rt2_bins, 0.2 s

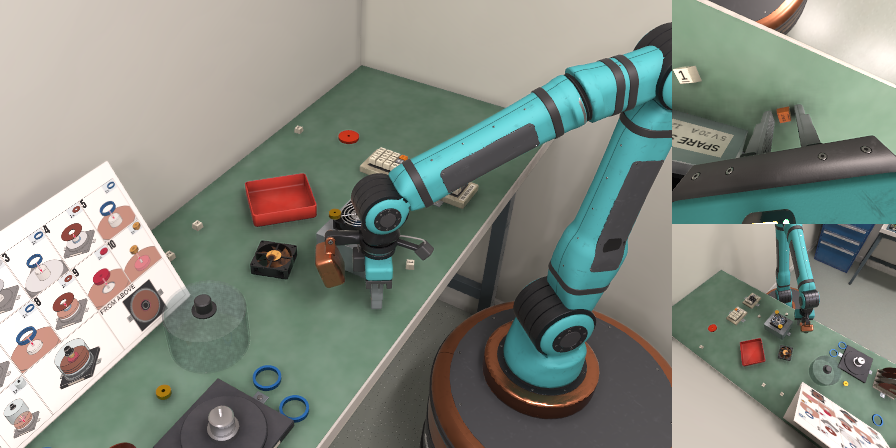R 285 347 817, 0 0 -100, -68 74 0, 30. Base. Camera -305 1113 1817, 51 -57 -65, -75 -67 -1

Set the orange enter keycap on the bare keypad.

0 128 128 128 128 128 128 221 128 128 128
